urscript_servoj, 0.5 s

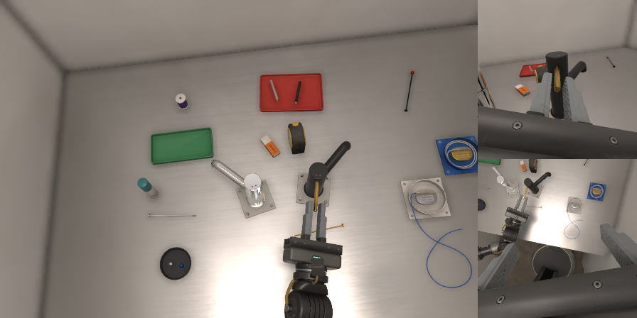R joints 167 3 -136 100 -23 48 -9, 475 -24 600, 33 19 -93, 50 -86 0, 110. L joints 13 35 -63 103 54 -15 -172, 565 237 122, 100 -8 0, -8 -95 -30, 17. Torso joints 859. Base. Camera 341 313 976, 36 10 -93, 6 -99 -9
servoj([2.9146, 0.0445, -2.3684, 1.7380, -0.3958, 0.8403, -0.1634]) # right
rq_move(0) # right
servoj([0.2278, 0.6033, -1.1008, 1.7892, 0.9409, -0.2679, -2.9972]) # left
rq_move(217) # left
set_torso([0.859])
set_base([0.000, 0.000, 0.0000])

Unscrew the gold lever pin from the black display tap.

servoj([0.2299, 0.6033, -1.1028, 1.7871, 0.9409, -0.2671, -3.0146]) # left
rq_move(255) # left
set_base([0.000, 0.000, -0.0002])
